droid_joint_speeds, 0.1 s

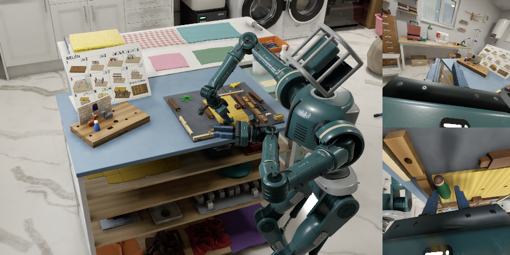R joints -46 127 16 108 -65 81 11, 307 -400 43, -50 -17 -85, 31 -95 1, 38. L joints 83 28 -92 137 -8 -94 -92, 455 13 258, 97 -26 0, -26 -97 -1, 30. Torso joints 393. Base. Camera 785 1409 1225, -14 -82 -55, -99 16 0

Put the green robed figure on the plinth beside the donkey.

[-0.05, 0.00, 0.00, -0.02, -0.02, -0.04, -0.01, 0.65, 0.00, 0.00, 0.00, 0.00, 0.00, 0.00, 0.00, 0.72, 0.000, 0.000, 0.000, 0.00]
